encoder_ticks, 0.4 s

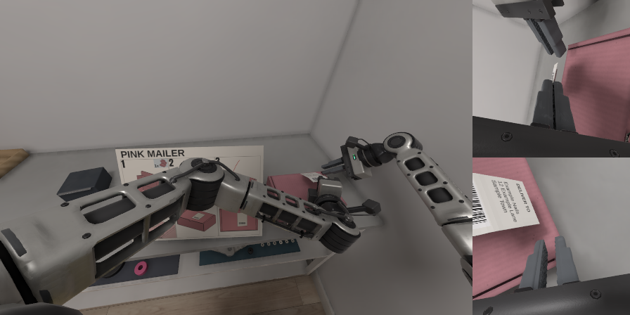R joints 44 35 -27 69 75 -79 -92, 575 -242 124, 26 55 -79, 93 6 35, 12. L joints 66 -16 -106 75 -2 -82 21, 483 -194 154, 92 -17 -34, -36 -10 -93, 0. Torso joints 465. Base. Head 10 42. Camera 122 14 545, 73 13 -67, 17 -98 0
2548,2443,1739,2828,2904,1147,1003,12,2799,1863,847,2898,2025,1118,2286,0,465,0,0,2048,2162,2526

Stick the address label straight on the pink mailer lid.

2544,2437,1746,2820,2918,1145,1000,12,2787,1861,840,2883,2015,1132,2295,0,465,0,0,2048,2161,2525
